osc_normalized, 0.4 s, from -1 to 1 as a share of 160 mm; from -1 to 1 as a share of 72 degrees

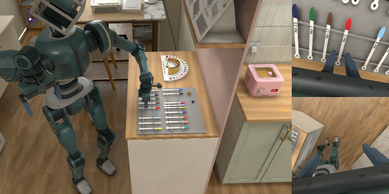R 375 -300 506, 0 0 -100, 0 -100 0, 110. L 329 294 48, 0 0 -100, 71 -71 0, 24. Base. Camera 1137 -554 1191, -51 53 -68, 73 68 -1

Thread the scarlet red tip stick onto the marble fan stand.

[0.000, 0.000, 0.000, 0.000, 0.000, 0.000, -1.00, 0.009, -0.007, -0.095, 0.000, 0.000, 0.000, 0.64, 0.000, 0.000, 0.000]
